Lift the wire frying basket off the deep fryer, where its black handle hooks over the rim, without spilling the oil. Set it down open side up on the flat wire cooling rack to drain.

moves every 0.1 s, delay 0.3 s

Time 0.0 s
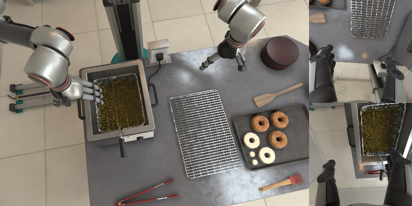C571 R437674311500600500598500519126t500425645i523574647m500574647r477574647e368629361 L567683352500600500402500481126t500576645i523426647m500426647r477426647e605638428

hold
B500502497
B500506490
B500511480
B500517469
B499524459
B498529451
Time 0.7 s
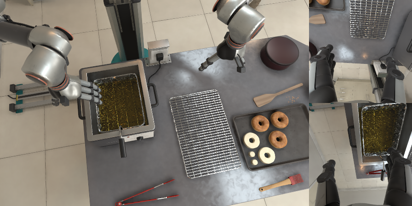C571 R435674312500600500598500517126t500425645i523574647m500574647r477574647e367629362 L566683350500600500402500483126t500576645i523426647m500426647r477426647e605638426

B498534443
B496538436
B492542430
B489545426
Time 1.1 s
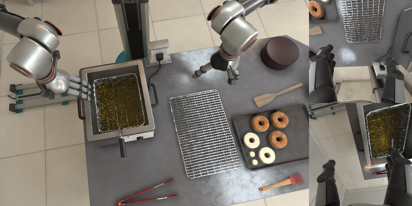C571 R424674318500600500600500504126t500425645i523574647m500574647r477574647e364629375 L559683339500600500400500495126t500576645i523426647m500426647r477426647e608638411

B487547423
B484547421
B481546420
B479545421
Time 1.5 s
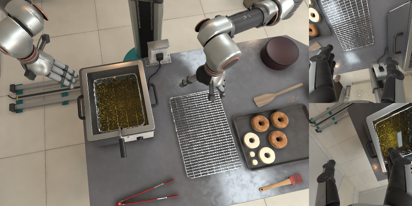C571 R409675335500600500599500483126t500425645i523574647m500574647r477574647e362629402 L545683327500600501401500517126t500576645i523426647m500426647r477426647e608638387

B476542423
B475538426
B475534431
B476529437
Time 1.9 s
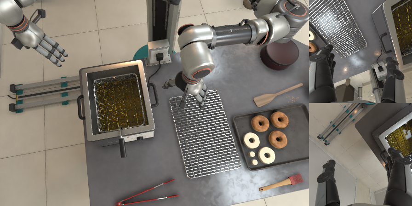C571 R398674362500600500592500460126t500425645i523574647m500574647r477574647e368629438 L528683321500600501408500540126t500576645i523426647m500426647r477426647e603638364

B478525444
B480520452
B483515461
B487511470
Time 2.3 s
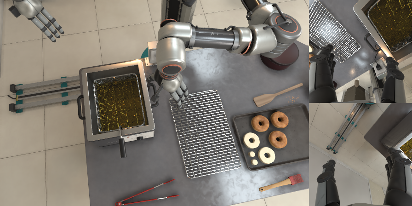C571 R392674391500600500581500442126t500425645i523574647m500574647r477574647e379629472 L511683325500600500418500558126t500576645i523426647m500426647r477426647e593638350

B491507480
B496503490
hold
hold
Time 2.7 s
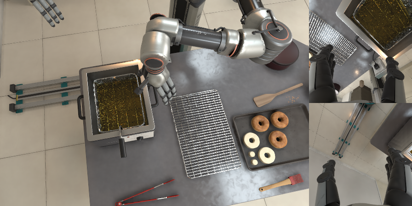C571 R391674408500600500575500433126t500425645i523574647m500574647r477574647e388629492 L502683329500600500425500567126t500576645i523426647m500426647r477426647e586638345

hold
hold
hold
L501498498499503503500t500496500i500504500m500504500r500504500
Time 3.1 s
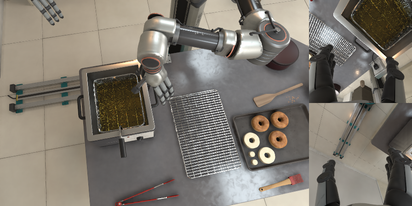C571 R390675409500600500574500433126t500425645i523574647m500574647r477574647e389629494 L500683329500600500426500567126t500576645i523426647m500426647r477426647e584638344

L500496493499507506500t500490500i500510500m500510500r500510500
L501494490498510508500t500488500i500512500m500512500r500512500
L501492488497513511500t500490500i500511500m500511500r500511500
L501491487496514512500t500492500i500511500m500511500r500511500
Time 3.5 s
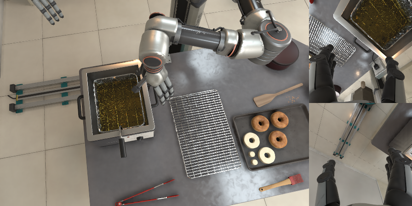C571 R391674410500600500574500433126t500425645i523574647m500574647r477574647e389629494 L501683329497600499428498570126t500573645i523429647m500429647r477429647e585638344

L501491487495514512500t500494500i500511500m500511500r500511500
L501491487495513512500t500494500i500504500m500504500r500504500
L501492486495513512500t500493500i500504500m500504500r500504500
L500492485494513512500t500492500i500503500m500503500r500503500
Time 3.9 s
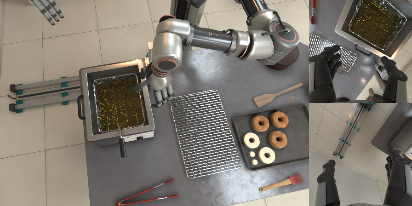C571 R391674409500600500574500433126t500425645i523574647m500574647r477574647e389629494 L501679323481598496444492582100t500561646i523444647m500444647r477444647e592640345

L501492485493513511500t500496500i500505500m500505500r500505500
L501492485492513511500t500501499i500501500m500501500r500501500
L500492485491512511500t500498499
L500492485491512511500t500489500i500506500m500506500r500506500
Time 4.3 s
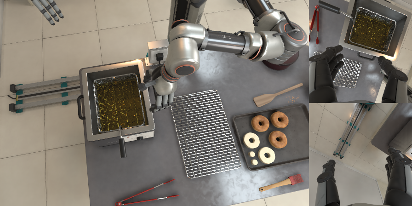C571 R391674409500600500574500433126t500425645i523574647m500574647r477574647e389629494 L500675317464593494463492593087t500554646i523449647m500449647r477449647e600642347

L500493485491512511500t500498500i500500499m500500499r500500499
L500494484490511511500t500494500i500502500m500502500r500502500
L500494484490511511500t500503500i500497500m500497500r500497500
L500494484489511511500
